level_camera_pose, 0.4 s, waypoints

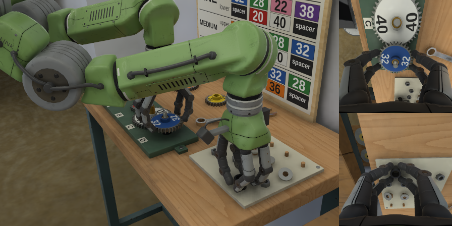R 106 440 549, 0 100 0, -48 0 88, 8, tips 19 -11 147, 18 13 147, -18 13 146, -18 -13 147. L -38 413 751, 0 100 0, 88 0 48, 68, tips 18 42 146, 18 -42 146, -18 -42 146, -18 42 146. Base. Camera 466, -3 47 88, 100 7 0
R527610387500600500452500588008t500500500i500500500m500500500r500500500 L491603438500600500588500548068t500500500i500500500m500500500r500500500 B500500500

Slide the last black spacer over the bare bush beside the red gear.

R527610387500600500452500588000t500507500i500493500m500493500r500508500 L491603438500600500588500548054t500478496i500536492m500537491r500463491
